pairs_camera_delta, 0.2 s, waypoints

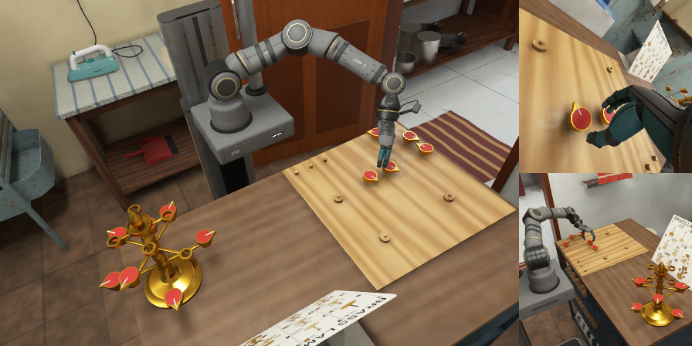R 380 -46 1053, 12 70 71, -35 70 -63, 49, tips 13 9 104, 18 70 105, 3 70 105. Base. Camera 830, -12 -69 -71

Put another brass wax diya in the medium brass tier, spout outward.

position x=+4 y=+1 z=+5 rotation rx=+0.1 ry=+0.1 rz=-0.3 grip=+1 thumb thumb_x=+0 thumb_y=-1 thumb_z=+0 index index_x=+0 index_y=+0 index_z=+0 middle middle_x=+0 middle_y=+0 middle_z=+0 | base forward=+0 left=+0 turn_left=+0.0
